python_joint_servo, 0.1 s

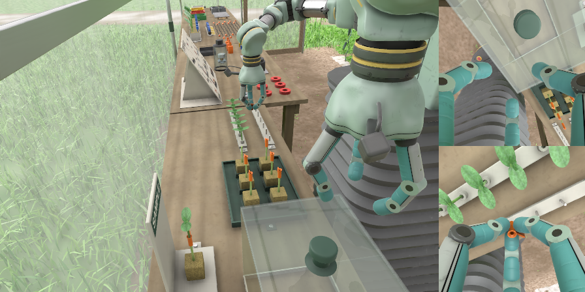R joints 85 73 -98 128 -129 97 -5, 358 -347 97, 0 0 -100, -85 -52 0, 6, tips 0 -11 146, 10 5 147, -9 5 146. L joints 138 68 -121 128 -105 111 20, 346 333 289, 0 0 -100, 100 1 0, 54, tips 0 35 147, 30 -18 147, -31 -17 147. Torso joints 396. Base. Camera 520 596 539, -3 -84 -54, -99 8 -7
right.servo_j([1.482, 1.268, -1.711, 2.228, -2.247, 1.689, -0.084])
right.gripper.move(0.006)
right.move_thumb(0.000, -0.011, 0.146)
right.move_index(0.010, 0.005, 0.147)
right.move_middle(-0.009, 0.005, 0.146)
left.servo_j([2.400, 1.184, -2.109, 2.225, -1.829, 1.940, 0.345])
left.gripper.move(0.054)
left.move_thumb(0.000, 0.035, 0.147)
left.move_index(0.030, -0.018, 0.147)
left.move_middle(-0.031, -0.017, 0.147)
torso.move(0.396)
base.move(0.000, 0.000, 0.000)

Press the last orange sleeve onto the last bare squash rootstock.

right.servo_j([1.505, 1.123, -1.696, 2.236, -2.235, 1.727, -0.136])
right.gripper.move(0.000)
right.move_thumb(0.000, -0.008, 0.144)
right.move_index(0.005, 0.003, 0.144)
right.move_middle(-0.003, 0.002, 0.143)
